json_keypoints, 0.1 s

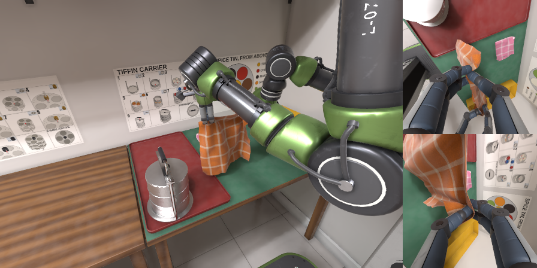R 418 66 284, 79 0 -61, 61 4 79, 0, tips 0 -2 145, 12 4 147, -12 4 148. L 419 219 290, 23 -21 -95, 88 -37 29, 0, tips 0 4 146, 12 -5 146, -12 -4 148. Base. Camera -114 466 570, 80 -33 -50, -40 -92 -4
{"right": {"points": [323.2, 65.9, 357.7, 412.1, 65.4, 276.5, 424.3, 66.3, 292.3], "thumb": [0.0, -1.7, 145.2], "index": [11.5, 4.2, 146.9], "middle": [-11.5, 4.3, 147.7]}, "left": {"points": [391.7, 243.9, 404.0, 427.9, 215.7, 292.7, 410.2, 223.0, 286.9], "thumb": [0.0, 4.2, 146.3], "index": [11.5, -4.9, 146.4], "middle": [-11.5, -4.3, 147.8]}, "base": [0.0, 0.0, 0.000]}

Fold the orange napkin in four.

{"right": {"points": [343.6, 64.9, 339.2, 432.5, 64.5, 257.9, 444.7, 65.4, 273.7], "thumb": [0.0, 19.7, 132.3], "index": [11.5, -12.4, 138.1], "middle": [-11.5, -15.3, 137.4]}, "left": {"points": [411.7, 244.8, 385.1, 448.4, 215.7, 274.1, 430.2, 223.0, 268.1], "thumb": [0.0, -19.5, 132.4], "index": [11.5, 11.7, 138.0], "middle": [-11.5, 15.3, 137.4]}}
